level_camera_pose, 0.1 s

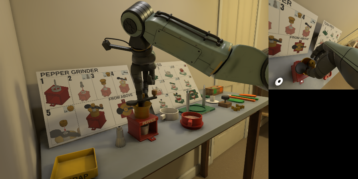R 20 127 537, 0 100 0, 21 0 98, 46, tips 20 23 149, 31 89 150, 8 89 150, -13 48 80. Camera 1152, -1 20 98, 100 5 0
R505532384500600500521500598046t500500500i500500500m500500500r500500500

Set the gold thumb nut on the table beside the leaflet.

R505532384500600500532500595047
